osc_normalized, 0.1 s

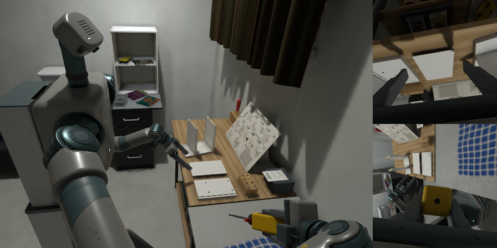R 569 -409 394, 0 72 -69, -15 -69 -71, 42. L 479 254 83, 66 -1 -75, 3 100 1, 128. Base. Camera 272 -763 909, 16 85 -50, 99 -16 4

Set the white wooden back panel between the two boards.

[0.000, 0.000, 0.000, 0.000, 0.000, 0.000, 0.50, -0.001, 0.004, -0.001, -0.009, 0.009, 0.003, -1.00, 0.000, 0.000, 0.000]
